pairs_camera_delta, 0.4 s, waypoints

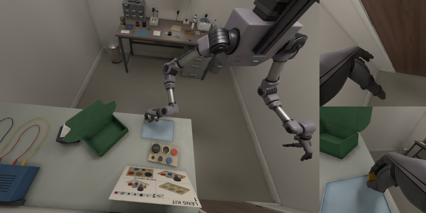R -91 109 946, -30 69 66, -73 -61 30, 16, tips 15 31 124, 22 63 125, 5 62 125, -11 40 61, -27 38 56. L 972 331 851, -10 64 76, -60 -65 47, 96, tips 15 12 123, 26 -105 124, 5 -106 125, -16 -106 122, -40 -102 103. Base. Camera 938, 7 -51 -86

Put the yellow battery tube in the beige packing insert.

R: position x=+13 y=+29 z=-62 rotation rx=+1.2 ry=-5.7 rz=-9.6 grip=-15 thumb thumb_x=+1 thumb_y=+14 thumb_z=-5 index index_x=+0 index_y=-6 index_z=-2 middle middle_x=+0 middle_y=-7 middle_z=-3 ring ring_x=+0 ring_y=+1 ring_z=-5 little little_x=+0 little_y=+1 little_z=-3 | L: position x=+0 y=+0 z=+0 | base forward=+0 left=+0 turn_left=+0.0
